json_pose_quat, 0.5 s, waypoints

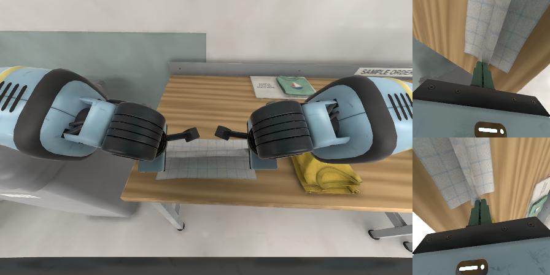R 459 -133 72, 48 -13 -87, 88 1 48, 1. L 454 127 66, 45 12 -88, -89 -1 -46, 1. Base. Head 0 50. Camera 221 0 405, 64 0 -77, 0 -100 0
{"right": {"position": [0.459, -0.133, 0.072], "rotation": [0.223, 0.693, 0.673, 0.130], "gripper": 0.001}, "left": {"position": [0.454, 0.127, 0.066], "rotation": [0.209, -0.700, 0.672, -0.125], "gripper": 0.001}, "base": [0.000, 0.000, 0.000], "head": [0.000, 0.872]}

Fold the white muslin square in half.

{"right": {"position": [0.443, -0.133, 0.058], "rotation": [0.245, 0.690, 0.667, 0.142], "gripper": 0.000}, "left": {"position": [0.437, 0.129, 0.051], "rotation": [0.235, -0.697, 0.664, -0.135], "gripper": 0.000}}
